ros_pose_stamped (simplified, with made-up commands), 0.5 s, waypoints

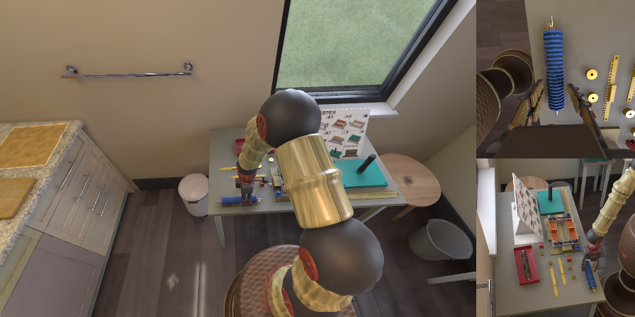R 462 18 51, 0 0 -100, 98 -21 0, 54. Base. Camera 49 172 951, 58 -16 -80, -27 -96 0
pose: {position: {x: 0.4625, y: 0.0183, z: 0.0511}, orientation: {x: 0.778, y: 0.628, z: -0.001, w: 0.001}}
gripper: {position: 0.0535}
base: {forward: 0.0000, left: 0.0000, turn_left: 0.000}

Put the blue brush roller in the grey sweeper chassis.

pose: {position: {x: 0.4620, y: 0.0187, z: 0.0409}, orientation: {x: 0.778, y: 0.628, z: -0.001, w: 0.001}}
gripper: {position: 0.0315}
